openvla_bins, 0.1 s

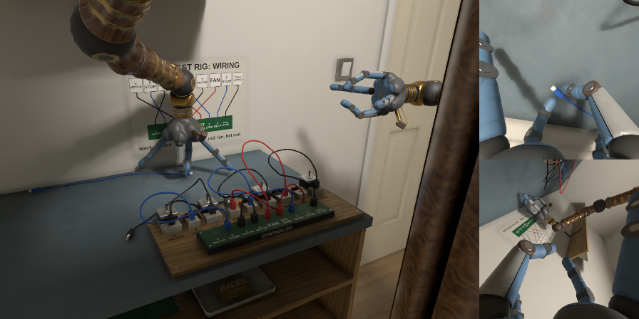R 327 -195 1033, -99 5 -14, 1 -93 -37, 24, tips 0 -22 179, 146 0 157, 0 22 179, -146 0 157. L -177 33 1113, -2 93 37, -8 37 -93, 22, tips 0 20 179, 146 0 157, 0 -21 179, -145 0 159. Base. Camera 451, 1 -93 -37

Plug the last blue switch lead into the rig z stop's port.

128 128 128 128 128 128 32 128 128 128 128 128 128 128 128 128 128 128 128 128 128 128 128 128 128 21 128 124 128 128 128 128 128 132 128 128 128 128 128 128 128
